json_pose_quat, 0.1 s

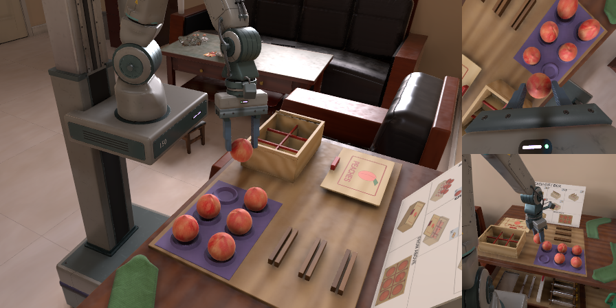R 435 -132 927, 13 -15 -98, -77 -64 0, 53. Camera 718 -858 1401, -33 77 -54, 91 41 4
{"arm": {"position": [0.435, -0.132, 0.927], "rotation": [0.040, 0.902, -0.421, 0.088], "gripper": 0.053}}

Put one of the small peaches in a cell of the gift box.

{"arm": {"position": [0.461, -0.077, 0.928], "rotation": [0.040, 0.902, -0.420, 0.087], "gripper": 0.050}}
